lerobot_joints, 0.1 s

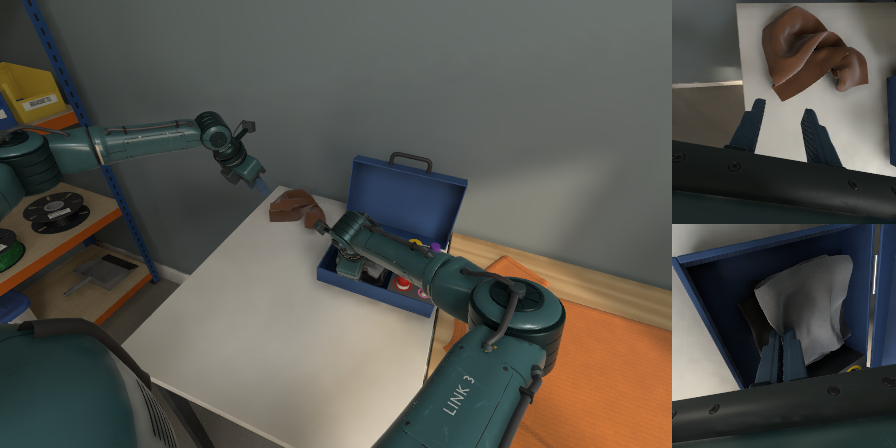R joints 89 27 -107 85 63 -60 -20, 605 -124 38, 48 -1 -88, 88 -1 48, 2. L joints 93 30 -97 65 85 -60 21, 678 183 127, 45 -13 -89, -29 -96 0, 40. Torso joints 362. Base. Camera 78 -235 605, 73 24 -64, 35 -93 5
{"right_j1.pos": 89.3, "right_j2.pos": 27.3, "right_j3.pos": -106.6, "right_j4.pos": 85.0, "right_j5.pos": 62.6, "right_j6.pos": -60.2, "right_j7.pos": -20.2, "right_grip.pos": 2, "left_j1.pos": 93.3, "left_j2.pos": 29.7, "left_j3.pos": -97.3, "left_j4.pos": 65.0, "left_j5.pos": 85.2, "left_j6.pos": -59.9, "left_j7.pos": 21.1, "left_grip.pos": 36, "t1.pos": 362.0, "forward.pos": 0.0, "left.pos": 0.0, "turn_left.pos": 0.0}

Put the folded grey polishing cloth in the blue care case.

{"right_j1.pos": 89.0, "right_j2.pos": 27.1, "right_j3.pos": -106.7, "right_j4.pos": 84.9, "right_j5.pos": 63.0, "right_j6.pos": -60.6, "right_j7.pos": -20.4, "right_grip.pos": 1, "left_j1.pos": 93.3, "left_j2.pos": 29.7, "left_j3.pos": -97.3, "left_j4.pos": 65.0, "left_j5.pos": 85.2, "left_j6.pos": -59.9, "left_j7.pos": 21.1, "left_grip.pos": 36, "t1.pos": 362.0, "forward.pos": -0.1, "left.pos": 0.2, "turn_left.pos": 0.0}
